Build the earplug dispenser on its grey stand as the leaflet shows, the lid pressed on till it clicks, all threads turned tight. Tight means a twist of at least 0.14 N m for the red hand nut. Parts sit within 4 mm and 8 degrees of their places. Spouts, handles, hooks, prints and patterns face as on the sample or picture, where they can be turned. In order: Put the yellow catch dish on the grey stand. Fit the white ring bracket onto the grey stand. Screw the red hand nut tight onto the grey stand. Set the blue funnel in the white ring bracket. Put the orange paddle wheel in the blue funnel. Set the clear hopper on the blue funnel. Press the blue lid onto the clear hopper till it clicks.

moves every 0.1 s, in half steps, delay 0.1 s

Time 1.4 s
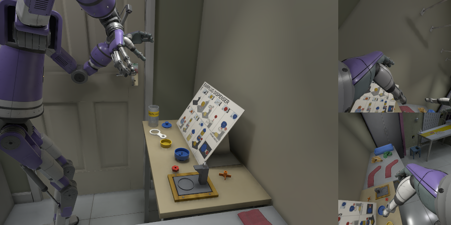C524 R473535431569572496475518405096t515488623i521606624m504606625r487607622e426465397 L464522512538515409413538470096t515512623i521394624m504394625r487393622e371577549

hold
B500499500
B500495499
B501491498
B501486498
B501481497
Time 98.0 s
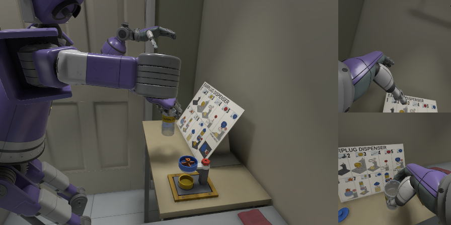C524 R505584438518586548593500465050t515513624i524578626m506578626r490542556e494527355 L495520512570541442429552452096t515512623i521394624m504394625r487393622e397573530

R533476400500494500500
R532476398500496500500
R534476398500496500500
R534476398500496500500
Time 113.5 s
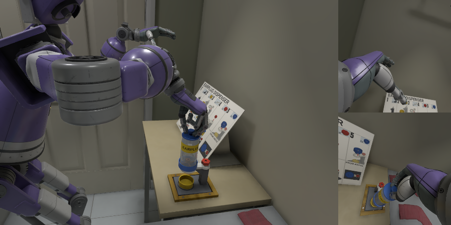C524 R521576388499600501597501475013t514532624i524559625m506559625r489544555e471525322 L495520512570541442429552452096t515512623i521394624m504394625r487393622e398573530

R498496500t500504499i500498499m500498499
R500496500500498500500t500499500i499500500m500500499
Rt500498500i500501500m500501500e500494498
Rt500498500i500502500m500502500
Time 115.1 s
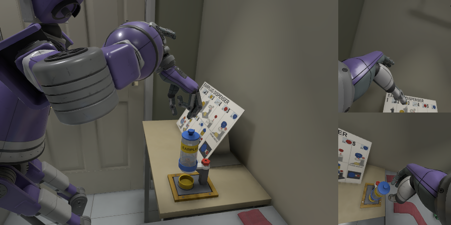C524 R512560386499600500597501475029t515525624i524568625m507569625r490540566e468523320 L495520512570541442429552452096t515512623i521394624m504394625r487393622e397572530

hold
R500500500
hold
hold
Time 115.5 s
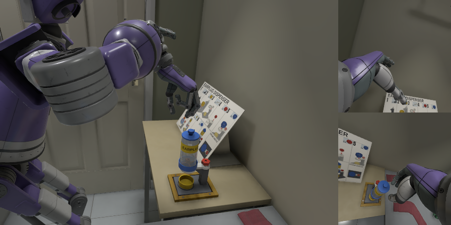C524 R511559386499600500597501475029t515525624i524568625m507569625r490540566e468523320 L495520512570541442429552452096t515512623i521394624m504394625r487393622e397572530

hold
hold
hold
hold
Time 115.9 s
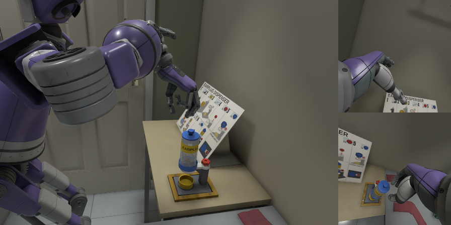C524 R511559386499600500597501475029t515525624i524568625m507569625r490540566e468523320 L495520512570541442429552452096t515512623i521394624m504394625r487393622e397572530

hold
hold
hold
hold
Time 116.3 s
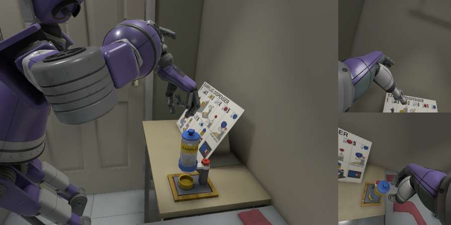C524 R511559386499600500597501475029t515525624i524568625m507569625r490540566e468523320 L495520512570541442429552452096t515512623i521394624m504394625r487393622e397572530

done
